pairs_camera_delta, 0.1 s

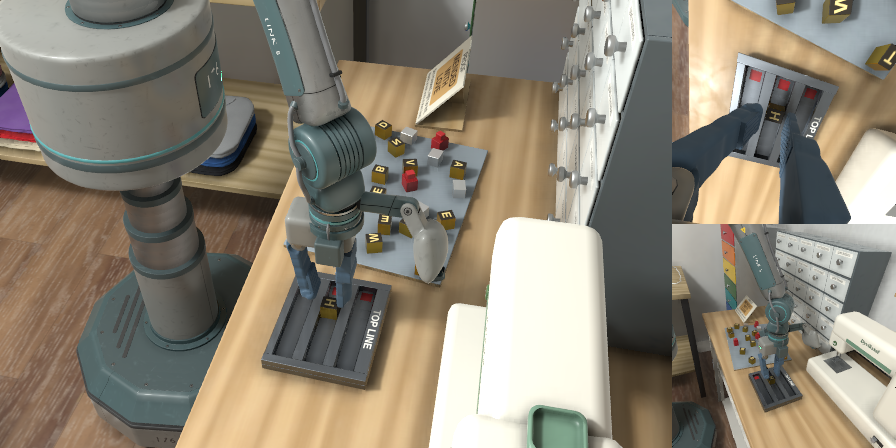R 4 93 992, 3 72 69, 97 14 -19, 28. Camera 1581, -2 -71 -70

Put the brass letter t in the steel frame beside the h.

position x=+9 y=-14 z=+0 rotation rx=-0.3 ry=-6.2 rz=-5.6
